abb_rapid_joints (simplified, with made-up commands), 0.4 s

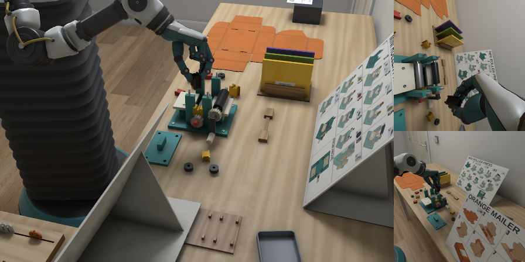R joints 12 33 107 20 -73 -23, 511 -431 187, 18 -46 -87, 93 37 0, 14, tips 15 32 124, 24 61 125, 6 61 125, -10 43 56, -22 42 51. Torso joints 428. Base. Camera 521 -1348 720, -1 79 -61, 100 0 -1
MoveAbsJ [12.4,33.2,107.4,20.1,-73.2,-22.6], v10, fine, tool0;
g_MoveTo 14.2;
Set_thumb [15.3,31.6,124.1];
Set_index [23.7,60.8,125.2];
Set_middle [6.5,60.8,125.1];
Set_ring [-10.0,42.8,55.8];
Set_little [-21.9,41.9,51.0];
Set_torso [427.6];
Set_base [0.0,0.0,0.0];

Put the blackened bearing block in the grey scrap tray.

MoveAbsJ [18.3,31.0,97.1,-0.5,-80.4,-0.7], v300, fine, tool0;
g_MoveTo 0.0;
Set_thumb [16.8,47.8,119.0];
Set_index [22.6,51.5,122.3];
Set_middle [6.2,52.6,122.2];
Set_ring [-10.1,43.0,55.5];
Set_little [-21.6,41.9,51.1];
